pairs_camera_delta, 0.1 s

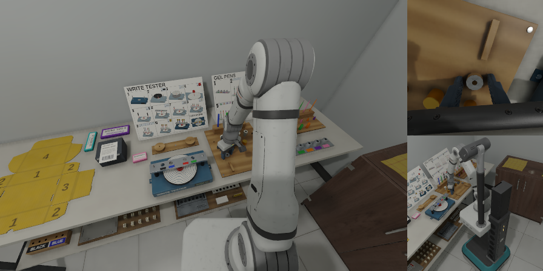R 122 100 820, 1 68 74, -81 43 -39, 42. Base. Camera 1544, 0 -68 -74

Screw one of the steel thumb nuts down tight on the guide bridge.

position x=+1 y=+0 z=+0 grip=-21 | base forward=+0 left=+0 turn_left=+0.0
